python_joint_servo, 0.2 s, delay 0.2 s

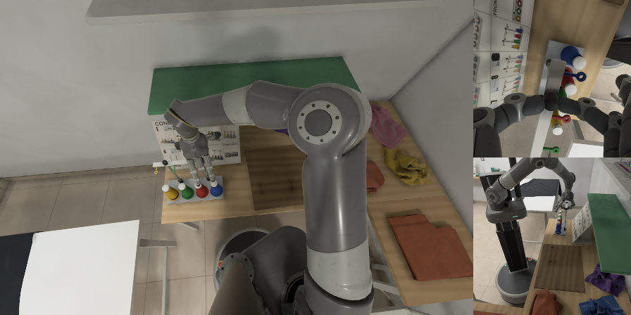R joints -61 49 48 95 -60 67 -150, 12 573 274, -1 -4 -100, -26 -96 4, 15, tips 0 -21 157, 30 97 176, 0 17 159, -30 101 174. Torso joints 929. Base. Head 59 64. Camera -28 210 977, 23 37 -90, 86 -52 0
arm.servo_j([-1.064, 0.863, 0.839, 1.654, -1.039, 1.178, -2.616])
arm.gripper.move(0.015)
arm.move_thumb(0.000, -0.021, 0.157)
arm.move_index(0.030, 0.097, 0.176)
arm.move_middle(0.000, 0.017, 0.159)
arm.move_ring(-0.030, 0.101, 0.174)
torso.move(0.929)
base.move(0.000, 0.000, 0.000)
head.move(1.028, 1.118)

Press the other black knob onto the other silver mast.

arm.servo_j([-1.066, 0.867, 0.837, 1.653, -1.041, 1.173, -2.612])
arm.gripper.move(0.000)
arm.move_thumb(0.000, -0.013, 0.154)
arm.move_index(0.030, 0.098, 0.175)
arm.move_middle(0.000, 0.004, 0.154)
arm.move_ring(-0.030, 0.103, 0.173)
head.move(1.025, 1.118)
